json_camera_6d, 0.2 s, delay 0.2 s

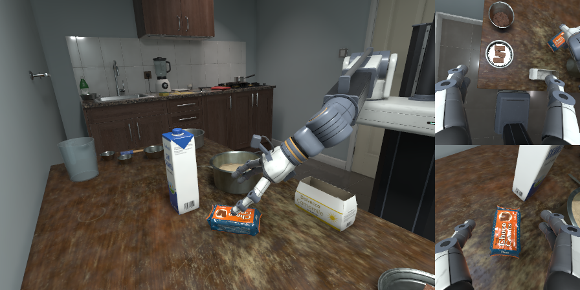R 51 111 539, -70 60 38, 13 -42 90, 111, tips 0 -65 146, 12 64 147, -12 64 147. L 419 -41 308, -38 91 18, -56 -38 74, 126, tips 0 75 145, 12 -74 147, -12 -74 147. Camera 380, -4 -95 -32
{"right": {"position": [0.051, 0.111, 0.539], "rotation": [-0.701, -0.679, -0.217, 0.128, -0.420, 0.899], "gripper": 0.111, "thumb": [0.000, -0.065, 0.146], "index": [0.012, 0.064, 0.147], "middle": [-0.012, 0.064, 0.147]}, "left": {"position": [0.419, -0.041, 0.308], "rotation": [-0.736, -0.179, -0.653, -0.562, -0.377, 0.736], "gripper": 0.126, "thumb": [0.000, 0.075, 0.145], "index": [0.012, -0.074, 0.147], "middle": [-0.012, -0.074, 0.147]}}

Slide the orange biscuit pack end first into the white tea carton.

{"right": {"position": [0.032, 0.146, 0.557], "rotation": [-0.701, -0.681, -0.212, 0.137, -0.421, 0.897], "gripper": 0.099, "thumb": [0.000, -0.058, 0.146], "index": [0.012, 0.058, 0.147], "middle": [-0.012, 0.058, 0.147]}, "left": {"position": [0.419, -0.041, 0.308], "rotation": [-0.735, -0.180, -0.653, -0.562, -0.377, 0.736], "gripper": 0.126, "thumb": [0.000, 0.075, 0.145], "index": [0.012, -0.074, 0.147], "middle": [-0.012, -0.074, 0.147]}}
